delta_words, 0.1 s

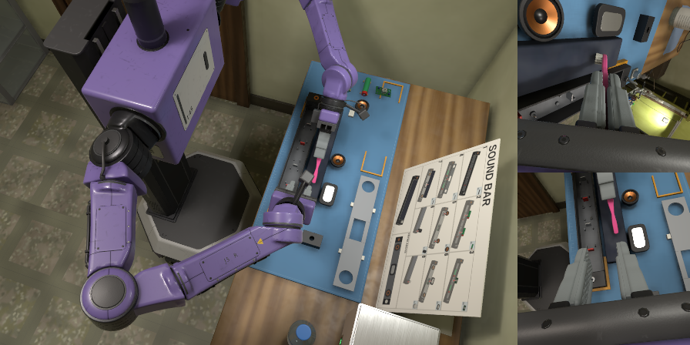R 75 965 413, 23 69 68, 95 0 -32, 30. L 143 1068 567, -23 64 -73, -20 -77 -61, 6. Base. Camera 1160, -2 90 43, 100 2 0

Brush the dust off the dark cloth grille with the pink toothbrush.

R right 0 L up 1 away 1 tipaway 0 close 6 B500500500
